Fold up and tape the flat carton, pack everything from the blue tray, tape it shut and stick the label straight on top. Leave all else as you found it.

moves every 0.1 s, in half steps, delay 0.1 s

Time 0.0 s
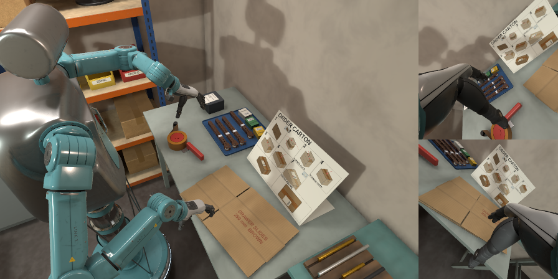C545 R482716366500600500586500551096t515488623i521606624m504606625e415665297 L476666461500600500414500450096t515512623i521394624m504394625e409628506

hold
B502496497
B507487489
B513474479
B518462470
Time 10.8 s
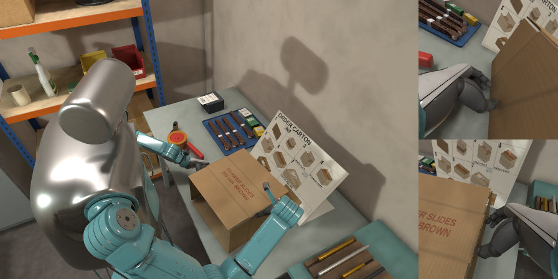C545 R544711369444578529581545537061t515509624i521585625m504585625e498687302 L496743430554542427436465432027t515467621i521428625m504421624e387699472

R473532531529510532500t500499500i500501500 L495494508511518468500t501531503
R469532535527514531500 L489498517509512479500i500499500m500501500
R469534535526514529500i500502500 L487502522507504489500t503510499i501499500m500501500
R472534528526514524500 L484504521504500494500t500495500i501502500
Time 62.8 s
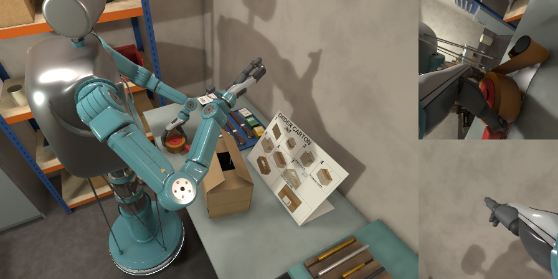C545 R526608454501457590599490494000t565596579i523580605m505584611e474649350 L448744495506591460595507530096t514515620i521395624m504400626e411665529

L496478501
L498466501
L502456499
L500450500t495474504m501521499
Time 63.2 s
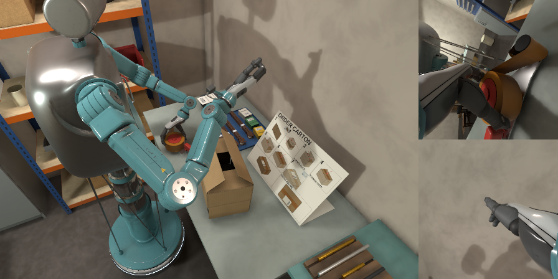C545 R526608454501457590599490494000t565596579i523580605m505584611e474649350 L447741495505591460595508530096t519515621i521395624m503401626e410664531

L500450500
L500456500
L500474500t493474504m502522499
L500490500i500534504
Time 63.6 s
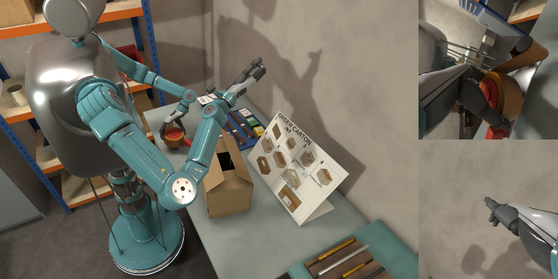C545 R526608454501457590599490494000t565596579i523580605m505584611e474649350 L447731495505591459595509530096t518516621i521396624m503401626e407663536

hold
Lt494474503i499534504
hold
L506482498501496497500t495475503i498533504
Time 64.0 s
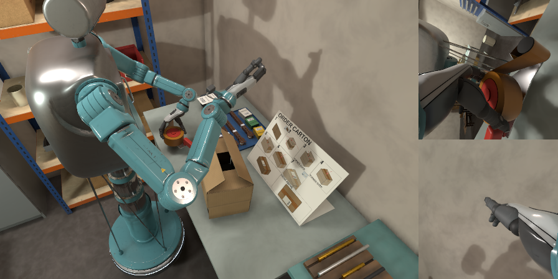C545 R526608454501457590599490494000t565596579i523580605m505584611e474649350 L447730495504591459595509530096t515517621i523396624m505400626e407663536

L517452494506492493500
L532432488510484488500t496476503i498536504m500524498
L546432480516474481500t505468501i499523493m499517496
L556434472519468476500t507452490i499536485m499533494
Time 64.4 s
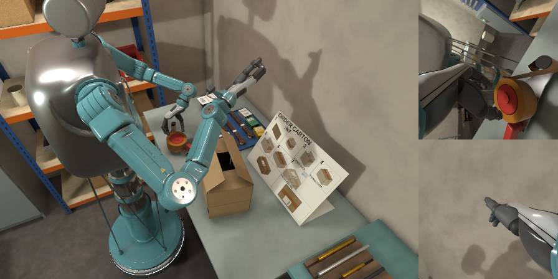C545 R526608454501457590599490494000t565596579i523580605m505584611e474649350 L451722494511592463593503536056t511495624i521427629m505421625e406661539

L548446473516472479500t503486499i501512498m499501501e506486511
L524472484t500497500i500495503m500497502
Li500492505m500496503
Li500500502m500503501
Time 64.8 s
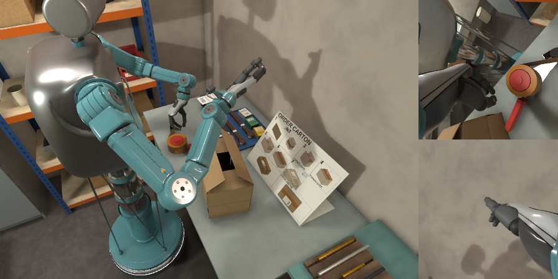C545 R526608454501457590599490494000t565596579i523580605m505584611e473649350 L461711490529593477585486552013t515468623i521446624m504433624e407659541

L500500500500500500500t500496500i500503500m500504500
Lt500494500i500506500m500505500
Li500505500m500505500
Lt500496500m500505500
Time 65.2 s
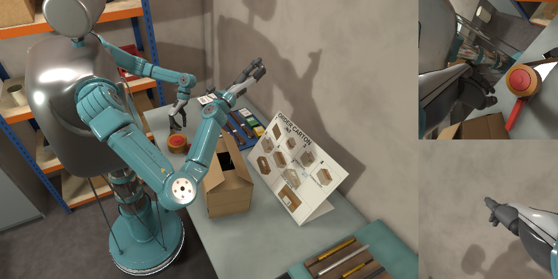C545 R526608454501457590599490494000t565596579i523580605m505584611e473649350 L461711490529593477585487552009t515466624i521446625m504437625e407659541

Lt501500500i500499500
L517496489501494504500t500507500i500488499m500496500
L541490472502486510500t500513500i500482501m500489500
L557486459503482514500t500517500i500481500m500484500
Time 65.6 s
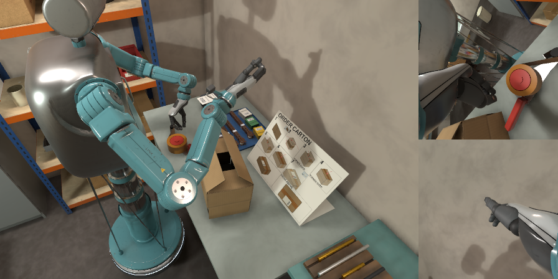C545 R526608454501457590599490494000t565596579i523580605m505584611e473649350 L462711489528593478584487553006t515464624i521446626m504441625e408659540

L561484458504480516500t500514500i500485500m500487500
L559484458506478515500i500491499
L559486458505478513500
L561486458503480514500
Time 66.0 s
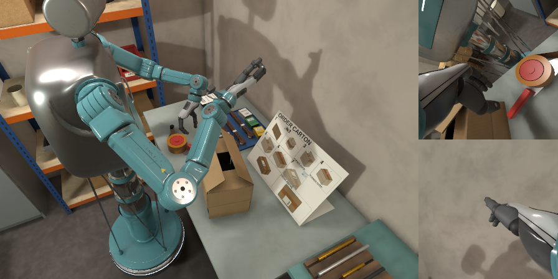C545 R526608454502457590599490493000t565596579i523580605m505584611e474649350 L474708481520597484577495564041t515481624i521426626m504425625e421656530

L562486460503480514500
L542490471504486509500
L518496487
hold
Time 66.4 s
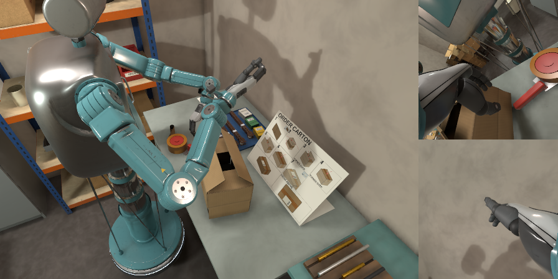C545 R526608454502457590599490493000t565596579i523580605m505584611e473649350 L485706473513598488568500574044t515483624i521424625m504424625e433650517

L499500503
hold
R502502499 L500502500
R500512500e500512500 L500512500e499518496
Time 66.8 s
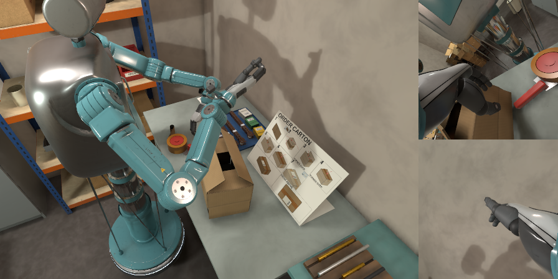C545 R526608454501457590599490494000t565596579i523580605m505584611e473649350 L485705473513598488567500574044t515483624i521424625m504424625e433650517

R500528500e502528499 L500528500e497540493
R501544502e502542499 L500544500e497556493
R503554501e498552501 L500552500e497558493
R502552499e498550501 L500552500e498556494
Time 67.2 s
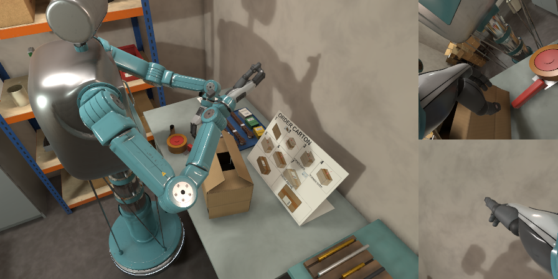C545 R526614454502457590599490494000t565596579i523580605m505584611e474654350 L485711473513598488567500574044t515483624i521424625m504424625e433657516

R500546500e500546500 L500546500e499552496
R500540500e504540499 L500540500e500550500
R500542500e504542499 L500540500e500550500
R500540500e504540499 L500540500e500550500
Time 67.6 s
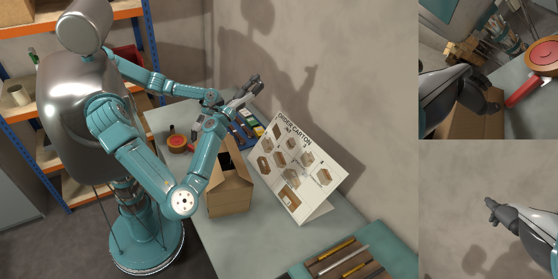C545 R526624454502457590599490494000t565596579i523580605m505584611e473664350 L485721473513598488568500574044t515483624i521424625m504424625e432668515

R498536501e506538498 L500536500e500550500
R497524499e511530496 L500526500e501548504
Re509516496 L500512500e501532504
hold
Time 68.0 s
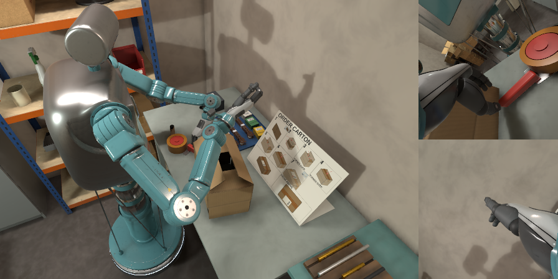C545 R526631454502457590599490493000t565596579i523580605m505584611e475672350 L485728473513598488568500574044t515483624i521424625m504424625e432679515

hold
hold
hold
hold
